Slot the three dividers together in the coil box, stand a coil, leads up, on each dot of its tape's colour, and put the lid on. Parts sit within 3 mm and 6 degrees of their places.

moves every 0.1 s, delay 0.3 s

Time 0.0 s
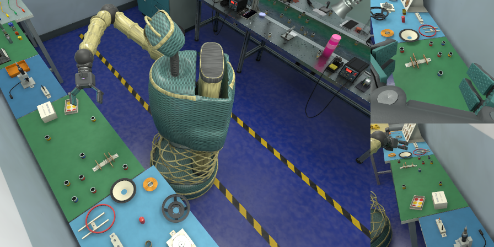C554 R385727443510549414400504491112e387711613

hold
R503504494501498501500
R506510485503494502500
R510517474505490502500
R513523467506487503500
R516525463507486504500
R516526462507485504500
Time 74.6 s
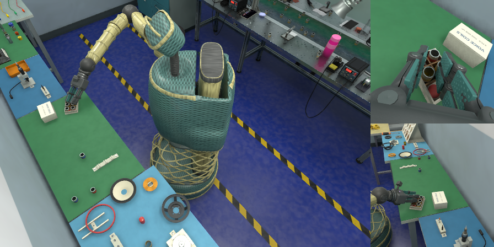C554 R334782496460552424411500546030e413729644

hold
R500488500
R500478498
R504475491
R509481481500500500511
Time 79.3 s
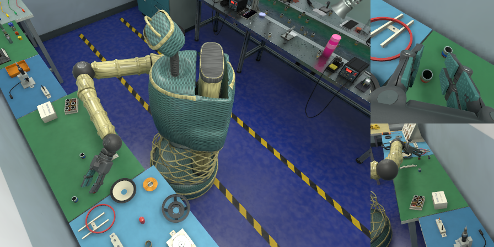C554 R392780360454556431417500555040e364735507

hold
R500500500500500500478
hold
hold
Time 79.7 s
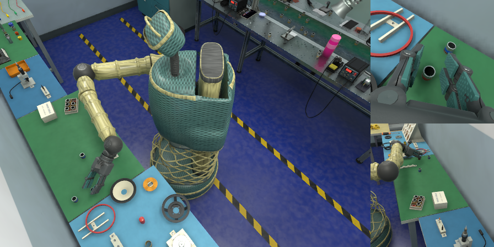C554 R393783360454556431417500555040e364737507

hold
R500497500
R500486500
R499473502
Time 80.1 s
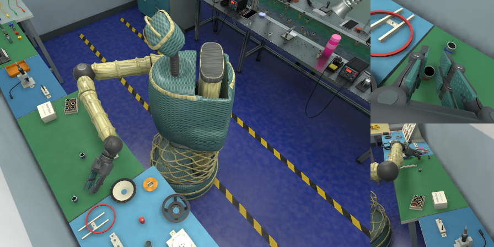C554 R393783360454556431417500555022e364737507

R496464512
R490463523500499500500
R483474537500498500500
R479489547500498500500
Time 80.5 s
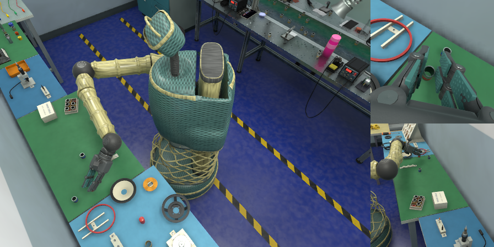C554 R392775361454556431417500555022e364734508

R477498552500497499500
R477500553
R477500553500498500500
R477500552500497500500
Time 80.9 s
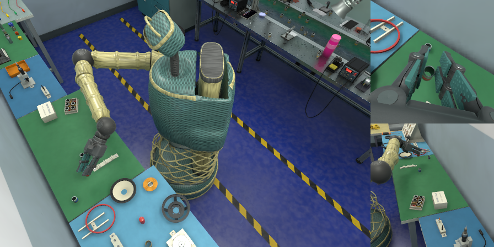C554 R385766378456556430415500553022e361727525

R477500552e505504567
R477500553501498500500e509504566
R477501552501498500500
R477500552501497500500
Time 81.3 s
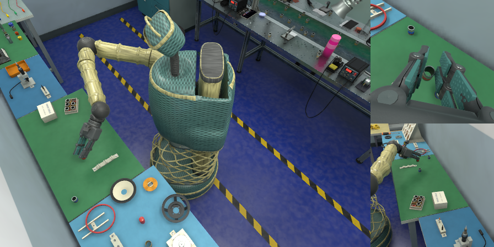C554 R375766401459555428413500550022e361728553

R477500552
R477500552500498499500
R478500552500497499500
R477499552500497500500e530498556
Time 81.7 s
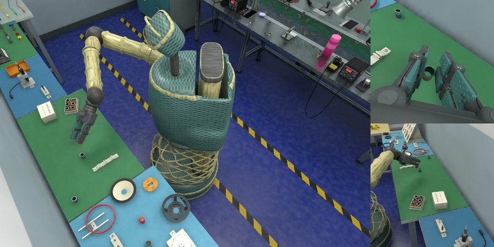C554 R366766423461556427411499547022e367729581

R477499552e532497553
R477500552501498500500e534495551
R477500552501497500500
R477499552
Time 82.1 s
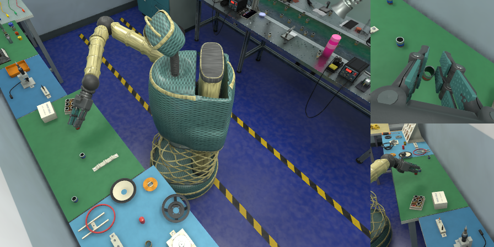C554 R356766446464556425410500543022e379727607

R477500552500498500500e535499538
R477500552500497500500e534506536
R477500552e532512532
R477500551501498500500e530517530
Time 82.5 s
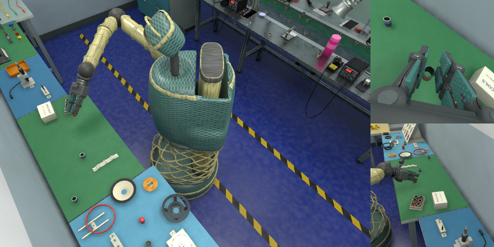C554 R347766469466556424409500541022e394725627

R478499550501498500500
R480501546500497499500
R486506533500498500500
R491511519
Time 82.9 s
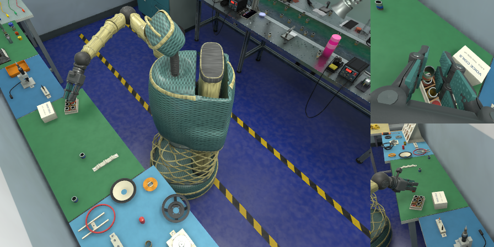C554 R336766494469556423407500537022e412732644

R496509507
R499506501
hold
R500501499
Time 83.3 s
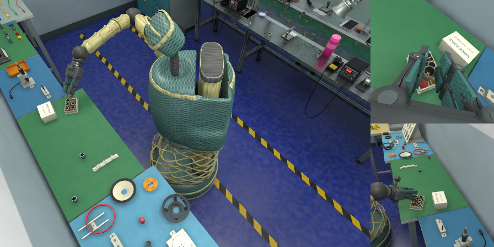C554 R331769504471556422406500535022e417737648

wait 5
R501499499
hold
hold
hold
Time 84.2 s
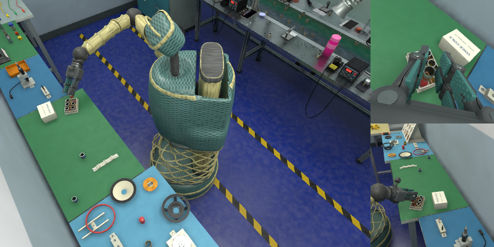C554 R331770504470556423406500535022e417737648

R500510500
R500520500
R500525500
R501523500
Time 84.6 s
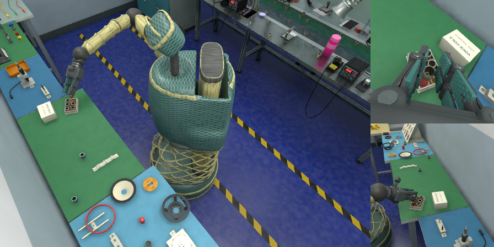C554 R331770504470556423406500535022e417737648

R501516499
R500509499500500500510
R500504500501500500507
R500502500
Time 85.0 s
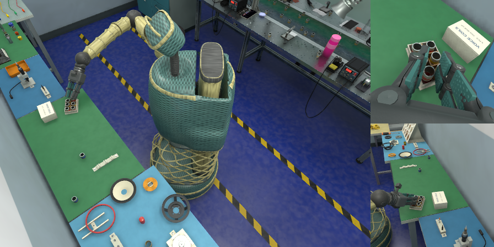C554 R332780504471556422406500535022e417741648

hold
hold
hold
R500489500
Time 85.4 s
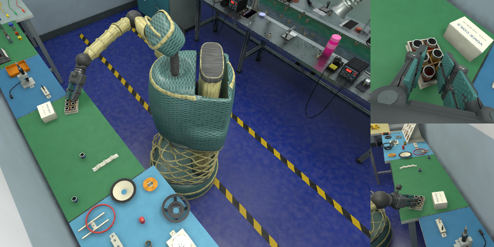C554 R332782504470556423406500535029e416741648

R499478499500499500500
R496475496501496500500
R490480493502492500540
R483488489503488500540
R478495486504484500540
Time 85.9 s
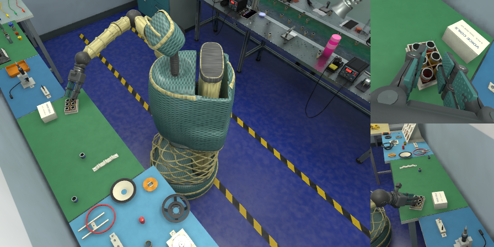C554 R331777504471556423406499535029e416740648

R477498484504482500540
R477499483504482500540
R477498484504482501500
R476499484504482501500
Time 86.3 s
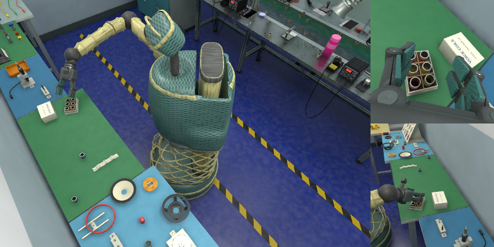C554 R325771500484560421402498518072e407740641

R476499484504482501500
R476499484505483501500
R477499485505483500500
R477498485505483500500
